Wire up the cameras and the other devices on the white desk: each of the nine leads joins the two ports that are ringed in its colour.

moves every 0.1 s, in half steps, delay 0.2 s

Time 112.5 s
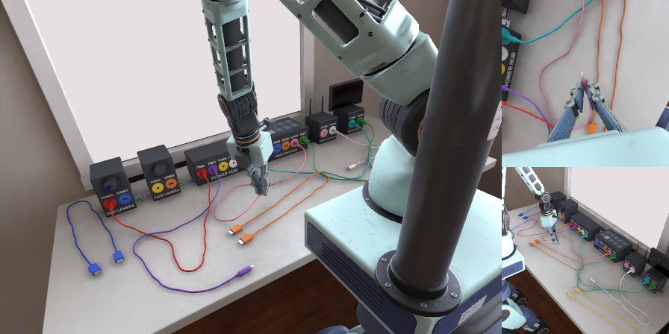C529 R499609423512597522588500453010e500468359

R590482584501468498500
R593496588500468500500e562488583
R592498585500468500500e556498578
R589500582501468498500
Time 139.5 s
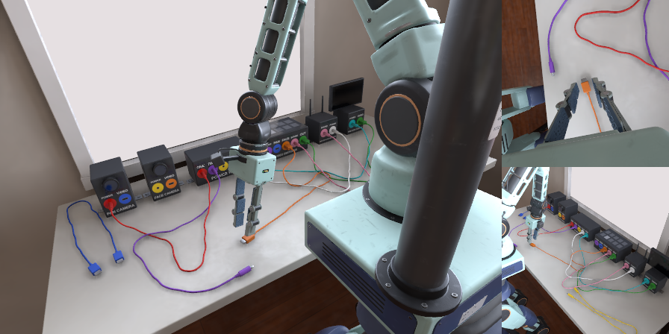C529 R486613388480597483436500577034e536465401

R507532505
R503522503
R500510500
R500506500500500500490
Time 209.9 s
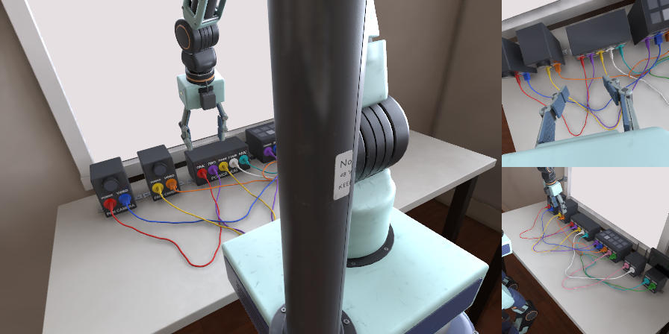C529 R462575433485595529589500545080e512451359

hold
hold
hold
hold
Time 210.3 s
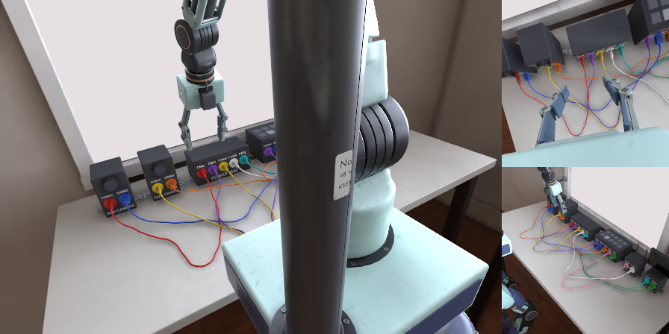C529 R462575433485595529589500545080e512451359

hold
hold
hold
hold
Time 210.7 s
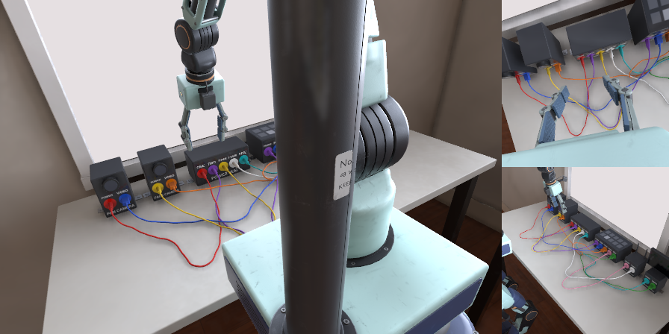C529 R462575433485595529589500545080e512451359

done
